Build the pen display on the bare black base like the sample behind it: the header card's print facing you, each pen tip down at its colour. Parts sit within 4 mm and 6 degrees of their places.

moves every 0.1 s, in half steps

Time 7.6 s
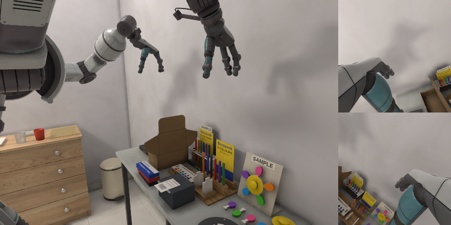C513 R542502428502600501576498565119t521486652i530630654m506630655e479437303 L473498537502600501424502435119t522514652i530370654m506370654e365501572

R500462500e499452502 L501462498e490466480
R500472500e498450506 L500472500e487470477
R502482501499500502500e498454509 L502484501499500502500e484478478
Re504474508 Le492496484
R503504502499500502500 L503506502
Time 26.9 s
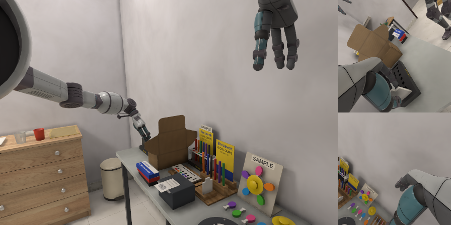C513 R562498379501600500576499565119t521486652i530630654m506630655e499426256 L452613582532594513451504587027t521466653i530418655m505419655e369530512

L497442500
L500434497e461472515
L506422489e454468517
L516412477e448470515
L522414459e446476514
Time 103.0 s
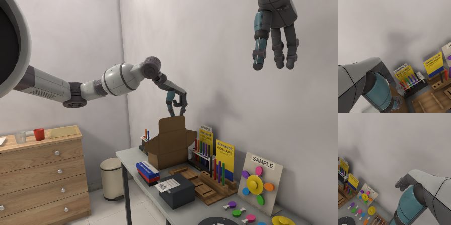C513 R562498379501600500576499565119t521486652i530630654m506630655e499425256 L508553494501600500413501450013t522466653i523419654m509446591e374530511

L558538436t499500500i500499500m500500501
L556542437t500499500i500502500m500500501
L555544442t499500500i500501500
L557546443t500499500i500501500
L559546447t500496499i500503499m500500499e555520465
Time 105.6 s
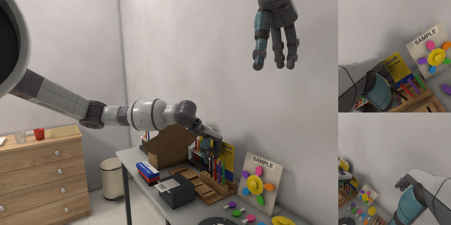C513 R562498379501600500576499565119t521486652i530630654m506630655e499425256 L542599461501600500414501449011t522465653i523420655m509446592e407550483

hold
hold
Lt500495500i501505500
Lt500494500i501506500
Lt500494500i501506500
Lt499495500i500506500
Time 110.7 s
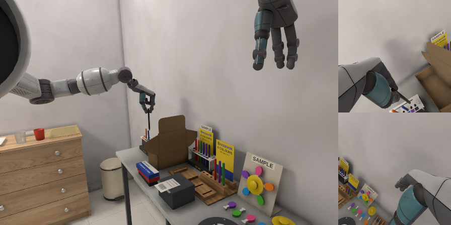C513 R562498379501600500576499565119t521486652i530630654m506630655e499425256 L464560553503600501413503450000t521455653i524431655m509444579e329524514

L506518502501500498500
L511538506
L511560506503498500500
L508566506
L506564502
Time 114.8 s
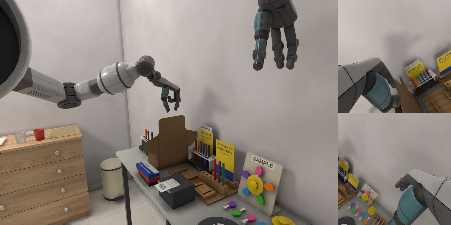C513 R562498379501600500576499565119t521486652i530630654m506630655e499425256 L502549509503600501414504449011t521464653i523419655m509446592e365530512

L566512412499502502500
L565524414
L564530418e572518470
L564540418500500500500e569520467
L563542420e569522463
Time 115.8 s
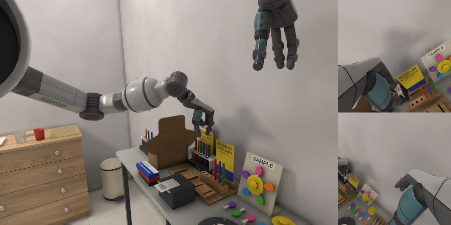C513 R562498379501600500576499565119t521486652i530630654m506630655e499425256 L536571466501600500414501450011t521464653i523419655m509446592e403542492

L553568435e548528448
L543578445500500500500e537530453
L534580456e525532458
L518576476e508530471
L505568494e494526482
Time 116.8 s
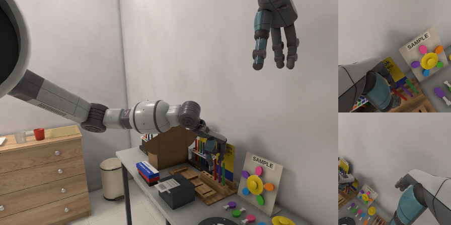C513 R562498379501600500576499565119t521486652i530630654m506630655e499425256 L545599454501600500414501450011t521464653i523419655m509446592e411553478

L499500502
hold
hold
Lt500497500i500504500
Lt500495500i501506500
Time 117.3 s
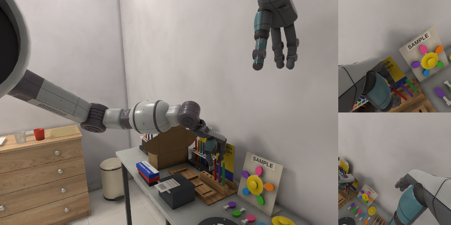C513 R562498379501600500576499565119t521486652i530630654m506630655e499425256 L545599454501600500414501450008t521462653i523421655m509446592e411553478

Li501506500
Lt500496500i501506500
Lt500496500i501506500
Lt500496500i501506500m500500501
Lt500496500i501506500
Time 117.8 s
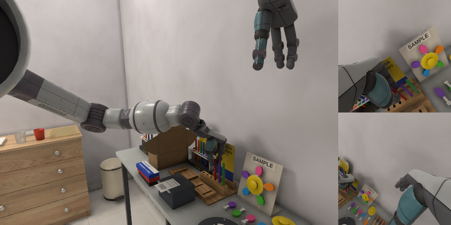C513 R562498379501600500576499565119t521486652i530630654m506630655e499425256 L545599454501600500414501450000t521457653i525430656m509446593e411553478

Lt500497499i500504498
Lt501492497i501508496m500500497
Lt501487495i502513494m500501496
L500488500t501487495m500501496
L500470500t501487496m500500496
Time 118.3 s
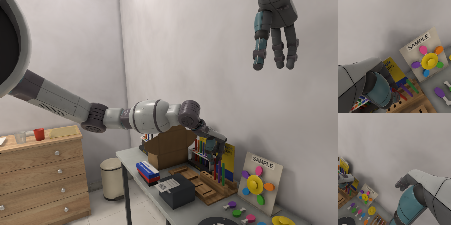C513 R562498379501600500576499565119t521486652i530630654m506630655e499425256 L545597455501600500414501450000t521456652i525431654m509446589e411553478

L500450500i502513496m500500496
L498438499m500500496
L499428502m500500496e511468519
L494420508e509464525
L484412521m500500496e499464530
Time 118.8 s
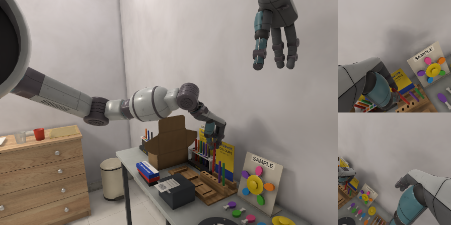C513 R562498379501600500576499565119t521486652i530630654m506630655e499425256 L544578456502600500414501450000t521455652i524431655m509446583e413546483

L473410535e487464536
L465408549e477462543
L457412555m500499498e470462545
L452420562e464464546
L452420564e460464545
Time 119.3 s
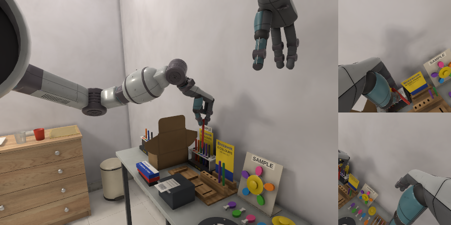C513 R562498379501600500576499565119t521486652i530630654m506630655e499426256 L533555469502600500414502450000t521455652i524431655m509445579e406537494

L450424565e458466544
L450426565500500500500e457464542
L448428566
L447426568
L446432569
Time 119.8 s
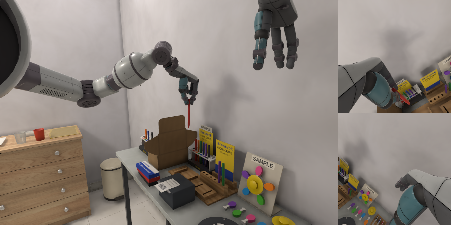C513 R562498379501600500576499565119t521486652i530630654m506630655e499426256 L519535487503600500414502450000t521455652i524431655m509445579e394528505

L443438573
L443442577
L440448580
L436462582500500500500e432474528
L434476585e426480526
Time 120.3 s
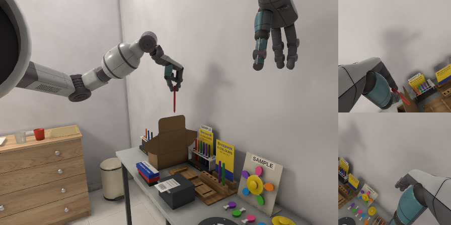C513 R562498379501600500576499565119t521486652i530630654m506630655e499426256 L502522508503600500413502450000t521455652i524431655m509445579e378521513

L432492587e423488521
L432508587
L435518586
L435530586
L436540585
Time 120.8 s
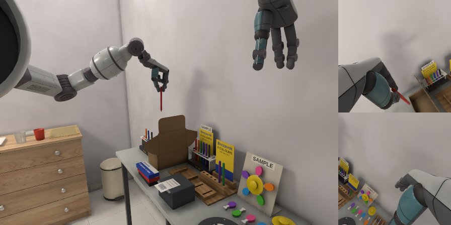C513 R562498379501600500576499565119t521486652i530630654m506630655e499425256 L484526532502600500413502450000t521455652i524431655m509445579e357520516

L439544582
L441548579
L441554579e431502497
L443556577501500498500
L443558577
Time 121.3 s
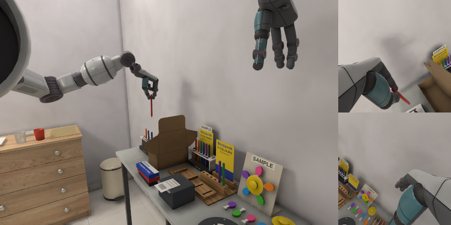C513 R562498379501600501576499565119t521486652i530630654m506630655e499425256 L469540553503600500413503450000t521455652i524431655m509445579e339521516

L444560575
L444560575t502488497m500499500
L445560574
L449560569
L456550557
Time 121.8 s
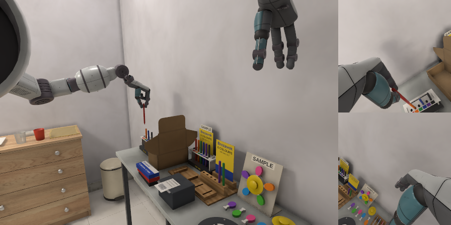C513 R562498379501600500576499565119t521486652i530630654m506630655e499425256 L454556572503600500413503450000t521455653i524431655m509444579e328524514

L469534539
L483518522
L494508508
L499502502
L500500500502500501500
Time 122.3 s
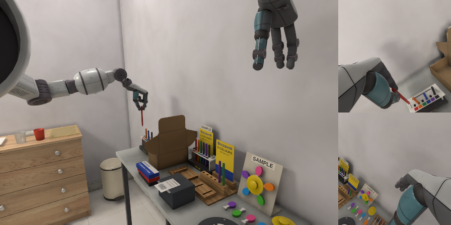C513 R562498379501600500576499565119t521486652i530630654m506630655e499425256 L451560576503600501413503450000t521455653i524431655m509444579e326524513

hold
hold
L506518505498500499500
L510538510497500498500
L510560510497500498500e508518496
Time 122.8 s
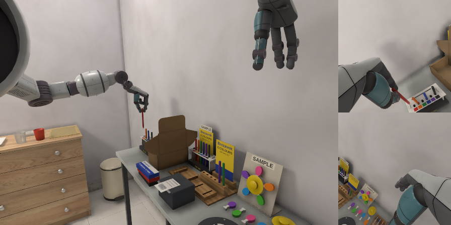C513 R562498379501600500576499565119t521486652i530630654m506630655e499425256 L452565578504600500413503450000t521455653i524431655m509444579e327526512

L508566509498500496500
L504562505
L502548501
L500536500500500500500
L500530497
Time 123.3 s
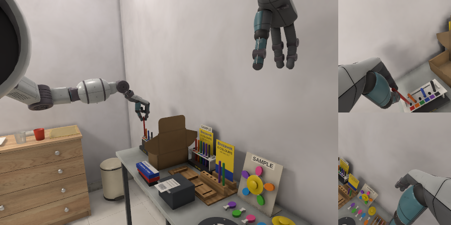C513 R562497379501600500576499565119t521486652i530630654m506630655e499426256 L453579579505600499413504450000t521455653i524431655m509444579e328531511

L501530498
L500536500
L500550500
L498558499
L498554499
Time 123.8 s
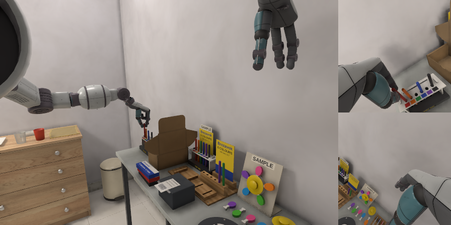C513 R562498379501600500576499565119t521486652i530630654m506630655e499426256 L453591578505600498413503450000t521455653i524431655m509444579e329535509

L499544502
L500534500
L500528500
L500516500
hold
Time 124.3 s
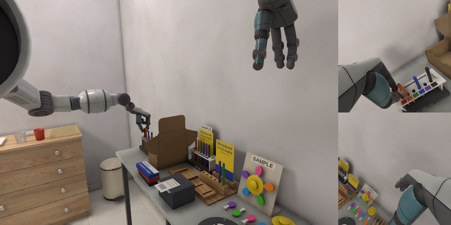C513 R562498379501600500576499565119t521486652i530630654m506630655e499426256 L453598578505600499413504450000t521455653i524431655m509444579e330538508

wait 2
Lt502491497i502510496
L500500500t501497499i501504499
Lt500501500i500499500
L500494500
L499480502t500501500i500499500
L500462500t500501500
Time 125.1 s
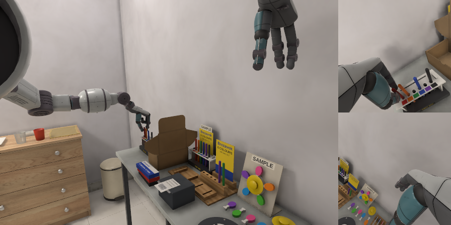C513 R562498379501600500576499565119t521486652i530630654m506630655e499426256 L453595578505600499413504450001t521457653i524429655m509444579e330538508

L501442498t500503500i499497500e493474509
L506430492t500507500i499493499m500501503e493470512
L521420473t500507500i499492499m500501504
L534422450t500504500i499494500m500501509
L548420438m500500506
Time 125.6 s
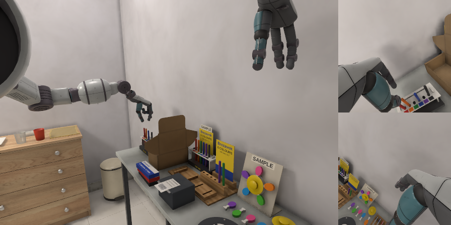C513 R562498379501600500576499565119t521486652i530630654m506630655e499425256 L458576571505600499414504450011t521464653i523420655m509446586e329532511

L553426429m500500503
L556436422m500500503
L557442420
L561448418m500500503e543496506
L561452418m499500503
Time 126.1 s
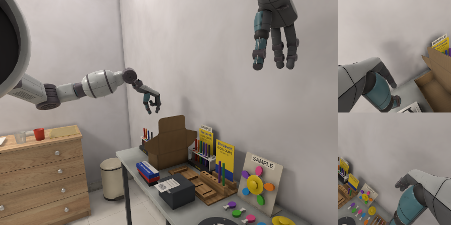C513 R562498379501600500576499565119t521486652i530630654m506630655e499425256 L473559550505600499414504450011t521465653i523420655m509446590e337530512

L561456416
L562464411500500503500m500500502
L564468411
L566472409
L566480409e571506494
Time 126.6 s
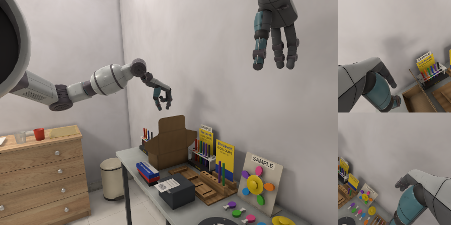C513 R562498379501600500576499565119t521486652i530630654m506630655e499425256 L490550526504600499414503450011t521465653i523420655m509446593e354532512

L566488409e573506491
L566494409e577510486
L565500406499500502500e578512482
L567506408
L566512409502500501500
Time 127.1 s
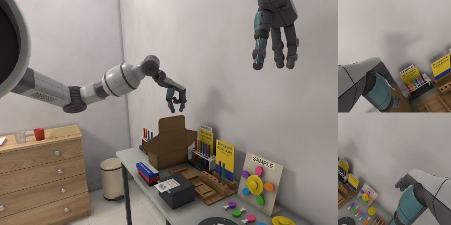C513 R562497379501600500576499565119t521486652i530630654m506630655e499425256 L508550502503600499414502450011t521465653i523420655m509446593e374535508

L566522409
L564526411
L565532414500500500500e571516464
L564540415
L562544417
